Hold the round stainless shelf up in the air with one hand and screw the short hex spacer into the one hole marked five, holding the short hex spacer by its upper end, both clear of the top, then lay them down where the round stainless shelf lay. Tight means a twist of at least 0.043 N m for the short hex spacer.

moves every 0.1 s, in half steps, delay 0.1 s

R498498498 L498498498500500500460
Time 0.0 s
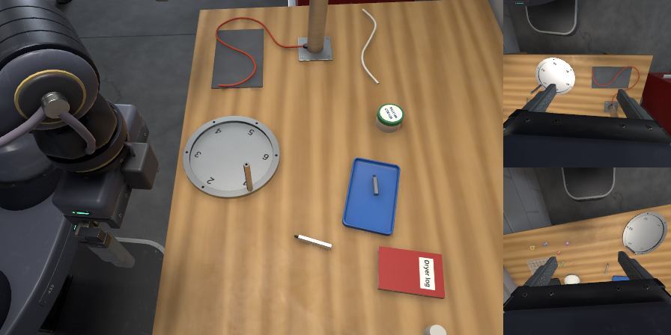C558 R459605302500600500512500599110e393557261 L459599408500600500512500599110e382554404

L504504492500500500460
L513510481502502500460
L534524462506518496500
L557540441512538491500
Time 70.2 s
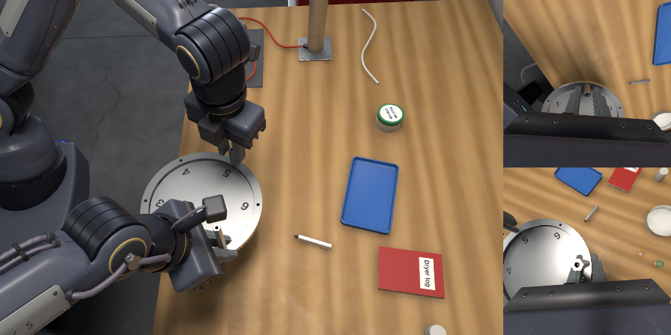C558 R481646306543586526542506409014e403573236 L482641345499600501589501455021e429578402

L498498500500386500500
L498498500502384500500
L498498500502384500500e493486484
L496498500502384500500
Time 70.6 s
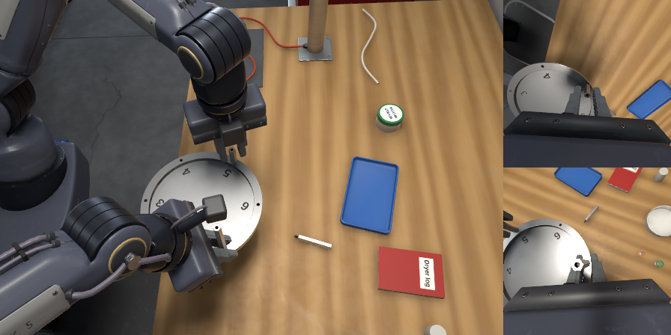C558 R481646306543586526542506409014e403573236 L482641345499600501592501539021e426573398

L496498500500384500500
L498498498500386498500
L498498500502384500500
L498498500502386500500e495492484
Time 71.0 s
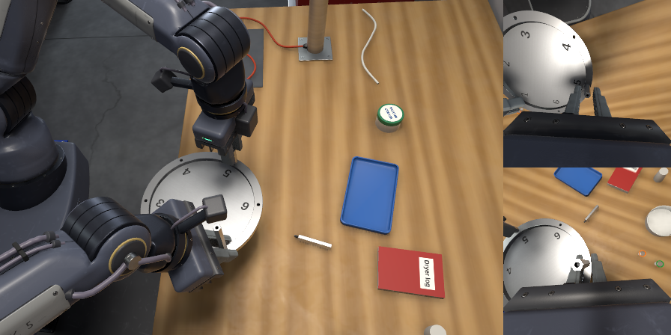C558 R481646306543586526542506409014e404573236 L482641345499600500529500596021e423569395

L498498500502384500500
L496498500502384500500
L498498500500386498500
L498498500500384498500
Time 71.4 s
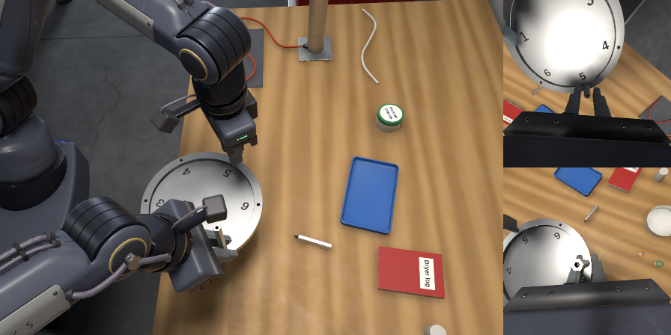C558 R481646306543586526542506409014e404573236 L482641345499600501446499584021e421567391

L498498500502384500500
L498498500502384500500e495494484
L498498500502384500500
L498498502502386498500
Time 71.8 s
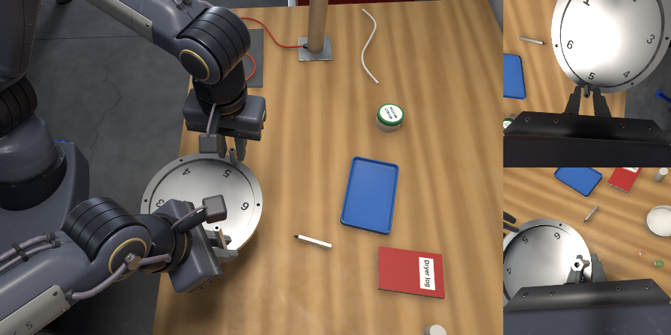C558 R481646305543586526542506409014e404573236 L482641345499600501401499512021e419564387

L498498500500394498479
L496498500500434500500
L498498500500476500500
hold
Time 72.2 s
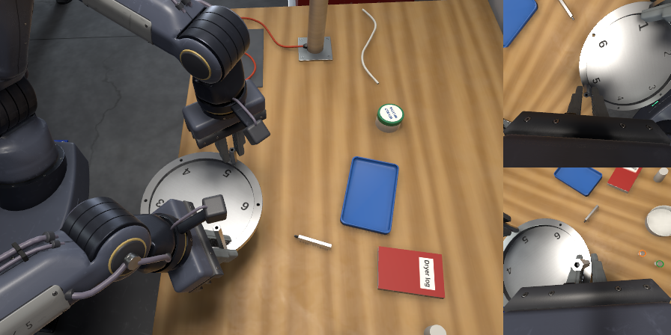C558 R481646305543586526542506409014e404573236 L482640345499600500412499452010e417562384

hold
hold
L496498500500508500500
L496498500500548500500
L498500500498592500500
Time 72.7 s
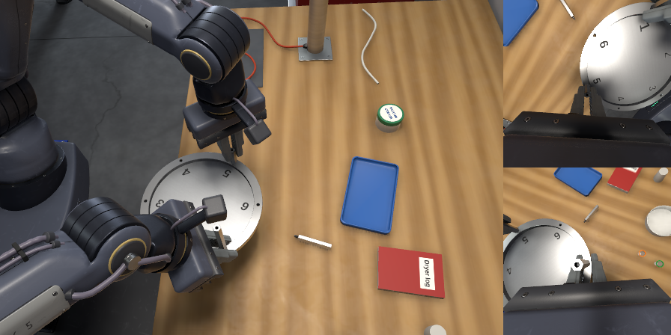C558 R481646305543586526542506409014e403573236 L482640345499600500412499453009e417562384

L498500500498612500500e515514521
L498498500498614500500
L498498500498616500500
L498498500498614500500
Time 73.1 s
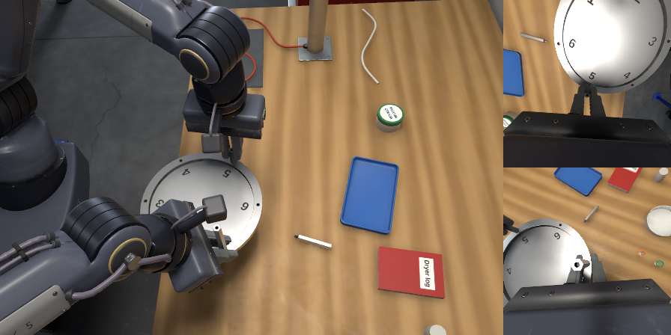C558 R481646305543586526542506409014e403573236 L482641345499600500404499529009e419565388

L496500500498616500500
L496500500498616500500e517516519
L498500500500616500500
L498498500500614500500
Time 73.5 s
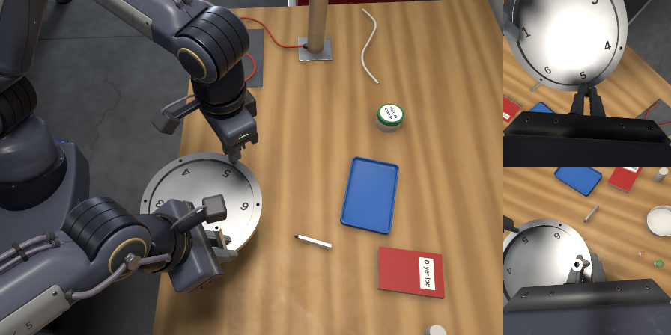C558 R481646305543586526542506409014e403573236 L482641345499600500460499592009e421567392

L498498500498616500500
L496500500498616500500
L498500500500614500500e519520517
L498500500500616500500
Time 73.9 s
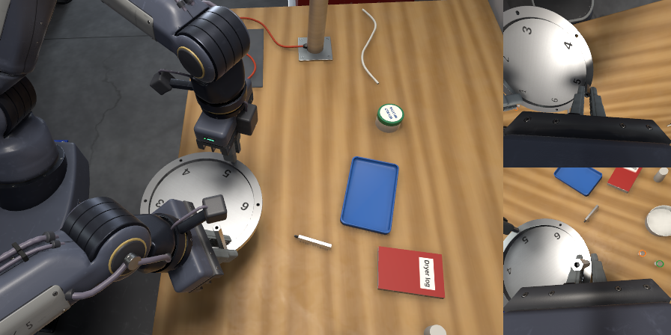C558 R481646306543586526542506409014e403573236 L482641345499600500544500590009e423569395

L498500500500614500500
L496498500500614500500
L496498500500614500500e519524515
L498500500500616502500
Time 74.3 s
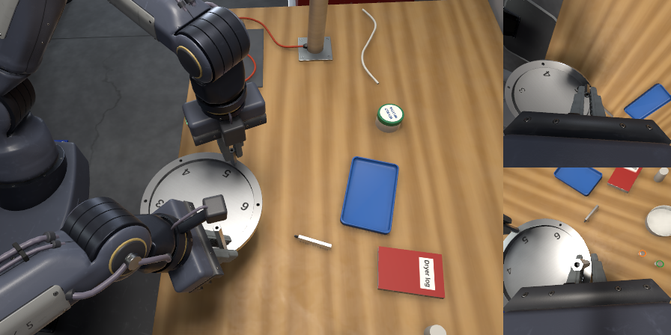C558 R481646306543586526542506409014e404573236 L482641345499600500597501524009e426573399

L498500500500614502500
L498500500498616500500
L496500498498616500500
L496500500498614500500e519526513
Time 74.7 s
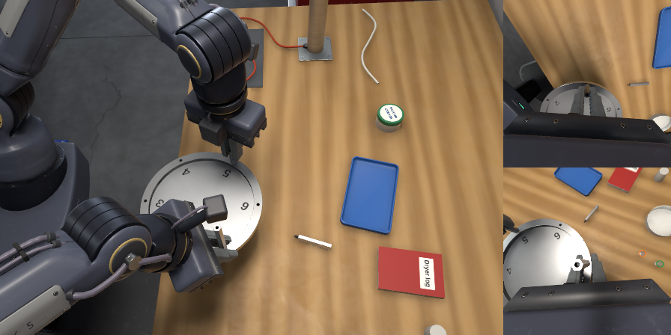C558 R481646305543586526542506409014e403573236 L482641345499600500580501440009e429578402

L498498500498616500500
L498500500498606500512
L498498500500566500500
hold
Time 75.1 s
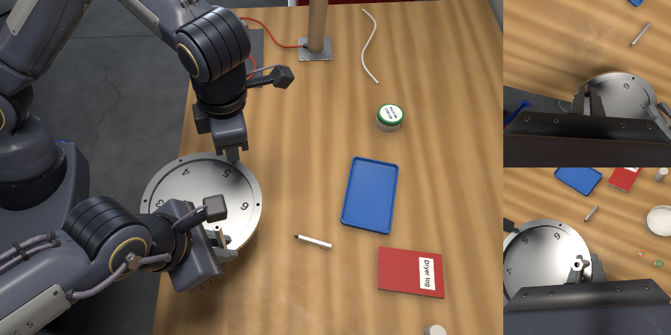C558 R481646306543587526542506409014e404573236 L482641345499600500508500400009e432583405

hold
hold
L498498500500500500500
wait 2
L496500500500452500500e500498498
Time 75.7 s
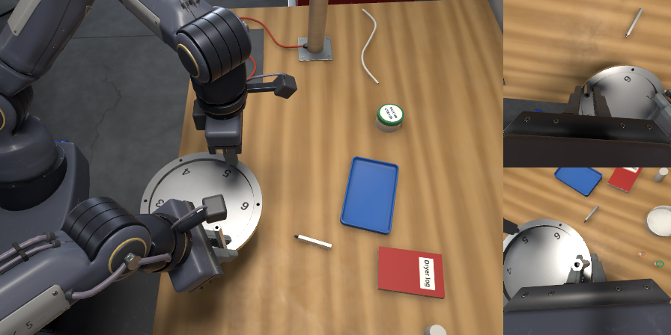C558 R481646306543586526542506409014e403573236 L482641345499600500498500400021e433583405

L496500500500402500500
L496498498502384500500
L498498498502386500500
L498496500502384498500e489482486
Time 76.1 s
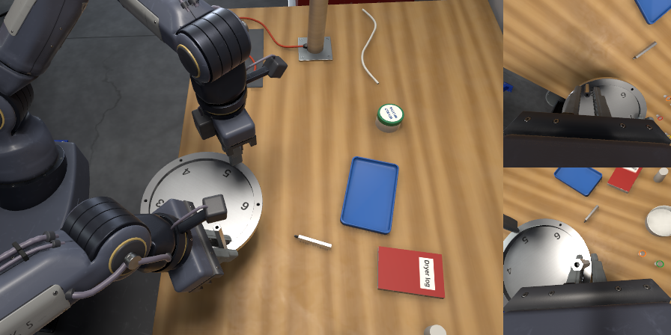C558 R481646306543586526542506409014e403573236 L481641345498600500553501415021e431580404

L498498502502382498500
L498498500502384500500
L498498500500384500500
L498498500500384500500
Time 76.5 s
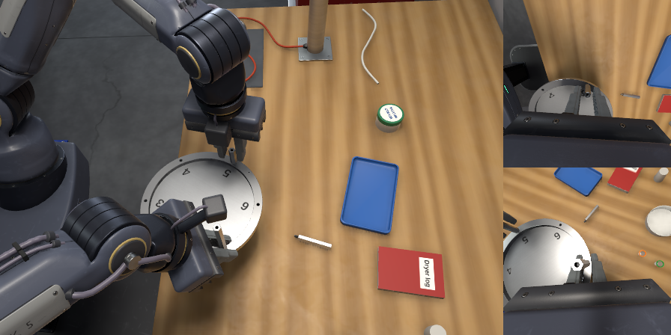C558 R481646306543586526542506409014e403573236 L482641345499600501599501486021e428575400

L496498500502384500500e491486484
L498498498502384500500
L498498498502386500500
L498498500502386500500
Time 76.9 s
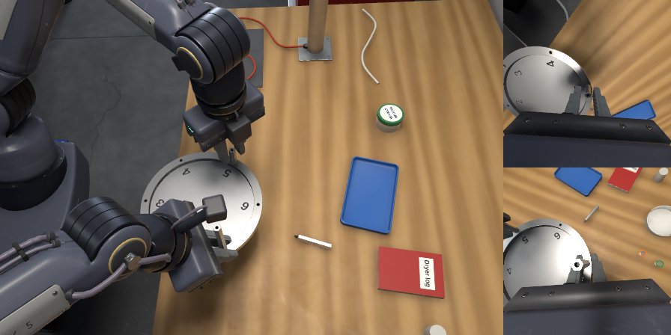C558 R481646306543586526542506409014e403573236 L482641345499600500574501567021e425571397

L498498500502384498500
L498498500500384498500e491490486
L496498500500386500500
L498498502500384500500
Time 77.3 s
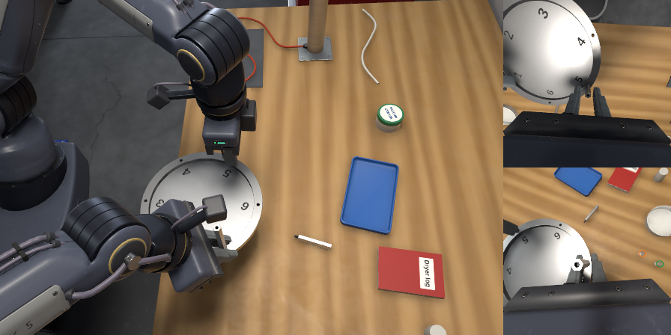C558 R481646305543586526542506409014e403573236 L482641344499600500497500600021e422568393

L498498500502386500500
L496498500502384500500
L498498500502384500500
L498498500502386500500e495492486
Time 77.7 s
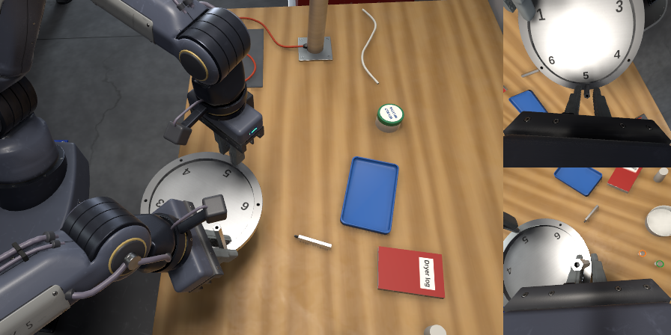C558 R481646306543586526542506409014e403573236 L482641345499600500421499561021e419565389

L498498500500384498500
L498500500500386498500
L496498500502394500479
L498498500502434500500
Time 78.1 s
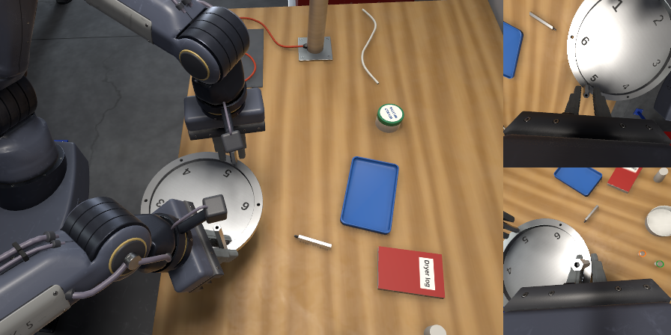C558 R481646306543586526542506409014e404573236 L482641345499600500402499478021e417563385

hold
hold
hold
hold
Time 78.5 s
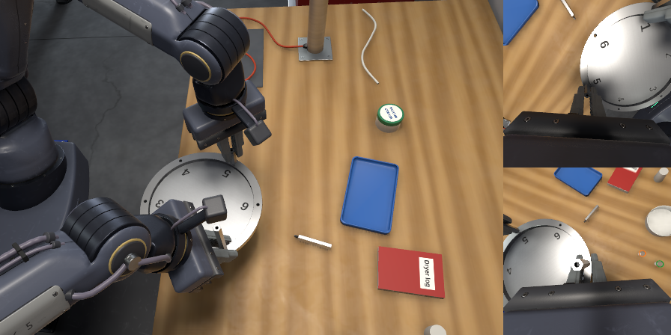C558 R481646305543586526542506409014e404573236 L482641345499600501413499451009e417562383

L496498500500508500500
L496498500498546500500
L498498500498586500500
L498498500498606500500e515514521
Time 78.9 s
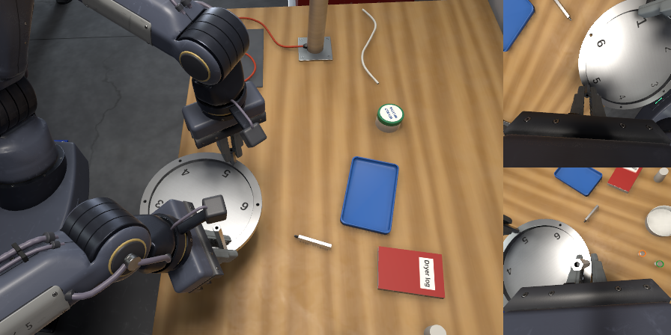C558 R481646305543586526542506410014e403573235 L481641345499600500406499465009e417563384

L498500500498610500500
L498500500498610500500
L496498500498608500500
L496498498498610500500
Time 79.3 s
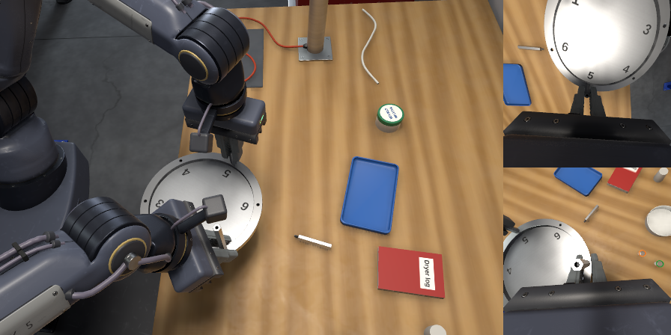C558 R481646305543586526542506409014e403573236 L482641345499600500410499544009e419565388

L498500498500610500500
L498500500500610500500e517518517
L498498500498608502500
L498498500498610502500
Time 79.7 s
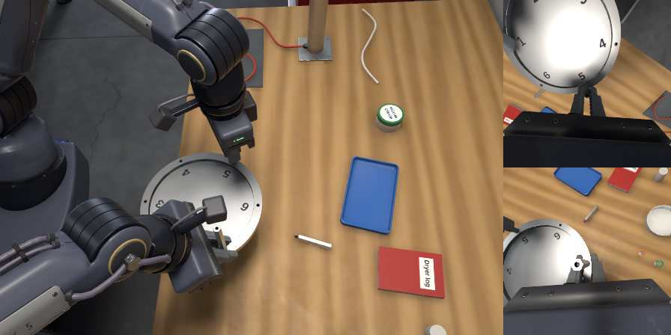C558 R481646305543586526542506409014e403573236 L482641344499600500471499596009e421567392

L498498500498610500500
L496500498498610500500
L496500498500610500500e517518517
L496500498500612500500
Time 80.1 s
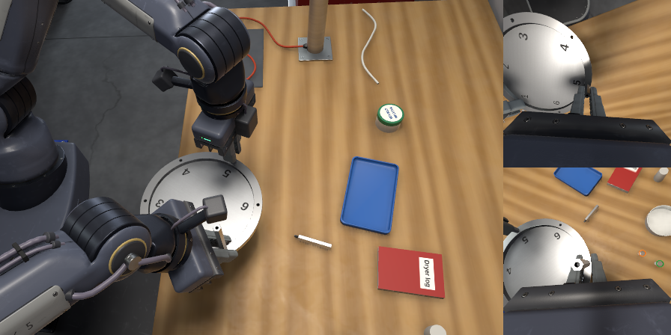C558 R481646305543587526542506409014e403573236 L482641345499600500551500586009e423570396

L498500500498612500500
L498500500498610500500
L498498498500608500500
L496498498500608500500e519524513
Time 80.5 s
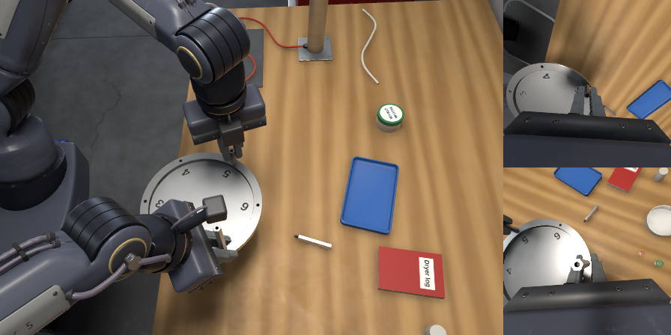C558 R481646305543586526542506409014e404573236 L482641345499600500598501519009e426574399

L496500498500610500500
L498500500498608500500
L498500498498610500500
L496500498500610500500e519526511
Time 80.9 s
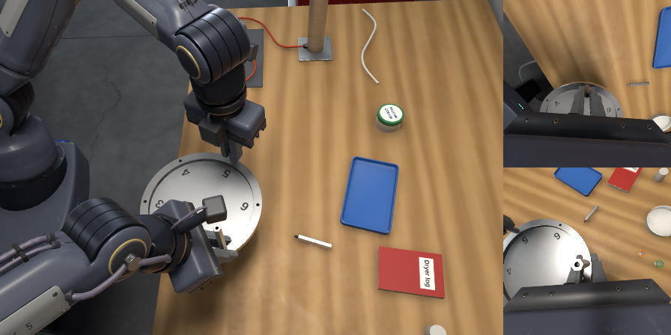C558 R481646305543586526542506409014e403573235 L482641345499600500581501441009e429578403

L496498498500610500500
L498500498498612500500
L498500498498604500500
L496500500498562500500
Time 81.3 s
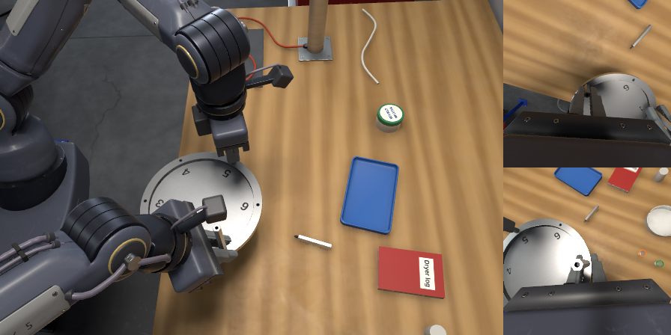C558 R481646305543586526542506409014e403573236 L482641345499600500510500401010e432583405

L496498500500522500500
hold
hold
L496500498500500500520
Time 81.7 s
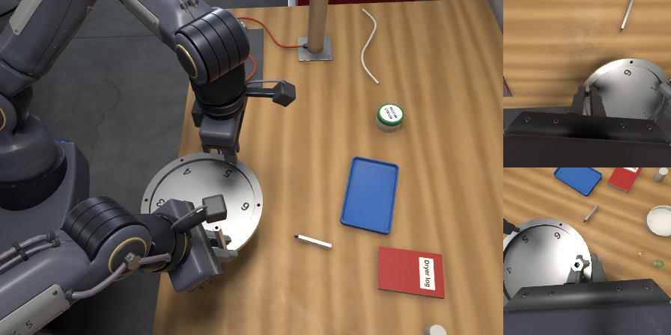C558 R481646305543586526542506409014e403573236 L482641345499600500483500402010e433584406

hold
hold
L498498500
hold
